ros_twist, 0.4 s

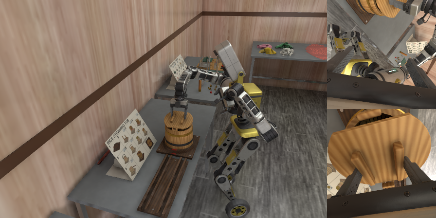R 468 105 235, 8 18 -98, -91 41 0, 84. L 248 283 414, 17 -68 -71, 17 -69 70, 110. Base. Camera 666 1528 1117, -6 -87 -50, -100 9 -4

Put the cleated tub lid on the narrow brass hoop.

right_twist: {linear: {x: -0.002, y: -0.006, z: -0.032}, angular: {x: 0.22, y: -0.09, z: 0.00}}
right_gripper: {position: 0.074}
left_twist: {linear: {x: 0.000, y: 0.000, z: 0.000}, angular: {x: 0.00, y: 0.00, z: 0.00}}
left_gripper: {position: 0.110}
cmd_vel: {linear: {x: 0.000, y: 0.000}, angular: {z: 0.000}}
